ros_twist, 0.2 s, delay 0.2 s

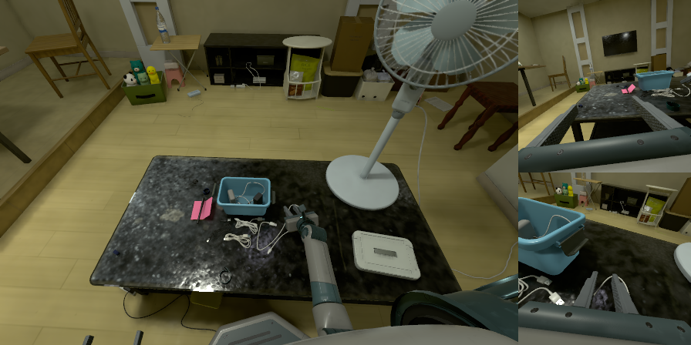R 618 -289 36, 82 -1 -58, -1 -100 0, 33. L 274 366 140, 98 -16 -7, -16 -99 1, 128. Base. Head -14 49. Camera 127 -18 908, 64 -16 -75, -24 -97 0

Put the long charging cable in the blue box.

right_twist: {linear: {x: 0.007, y: 0.002, z: -0.022}, angular: {x: 0.00, y: 0.00, z: 0.00}}
right_gripper: {position: 0.033}
left_twist: {linear: {x: 0.000, y: 0.000, z: 0.000}, angular: {x: 0.00, y: 0.00, z: 0.00}}
left_gripper: {position: 0.128}
cmd_vel: {linear: {x: 0.000, y: 0.000}, angular: {z: 0.00}}
head: {pan: 0.00, tilt: 0.00}
